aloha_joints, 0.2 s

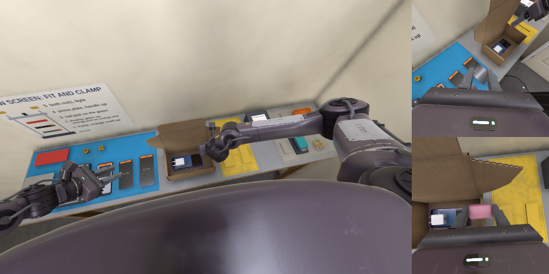R joints 56 38 -101 107 -39 -59 -47, 431 -93 113, 50 0 -87, 1 -100 0, 55. L joints 47 100 -99 123 -4 10 -129, 352 285 209, 46 -55 -69, -76 -65 0, 30. Torso joints 926. Base. Head -11 61. Camera 119 -11 795, 47 -10 -88, -20 -98 0
[0.823, 1.739, -1.731, 2.147, -0.076, 0.171, -2.250, 0.28, 0.980, 0.664, -1.763, 1.860, -0.680, -1.027, -0.814, 0.50, 0.926, 0.000, 0.000, 0.000, -0.199, 1.070]

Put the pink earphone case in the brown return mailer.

[0.823, 1.740, -1.731, 2.149, -0.075, 0.171, -2.251, 0.28, 0.923, 0.532, -1.709, 1.780, -0.752, -1.083, -0.763, 0.47, 0.926, 0.000, 0.000, 0.000, -0.200, 1.069]
